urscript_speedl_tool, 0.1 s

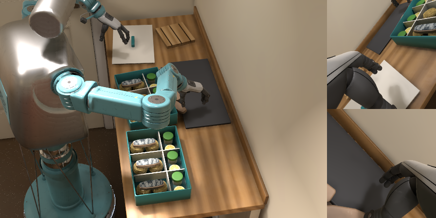R 126 1324 1341, 5 100 1, 96 -5 26, 70, tips 15 5 124, 21 90 125, 4 89 125. L -223 1269 1687, 0 100 0, -99 0 14, 96, tips 15 11 123, 21 -103 125, 4 -105 125. Base. Camera 1386, 0 71 70, 100 0 0

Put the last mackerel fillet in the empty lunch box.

speedl(in_tool([0.020, -0.044, -0.007, -0.07, -0.08, 1.15]), a=5) # right
rq_move(0) # right
set_thumb([-0.001, -0.023, 0.000]) # right
set_index([0.000, 0.021, 0.001]) # right
set_middle([0.000, 0.022, 0.000]) # right
speedl(in_tool([0.000, 0.000, 0.000, 0.00, 0.00, 0.00]), a=5) # left
rq_move(0) # left
set_thumb([0.000, 0.000, 0.000]) # left
set_index([0.000, 0.000, 0.000]) # left
set_middle([0.000, 0.000, 0.000]) # left
set_base([0.000, 0.000, 0.00])
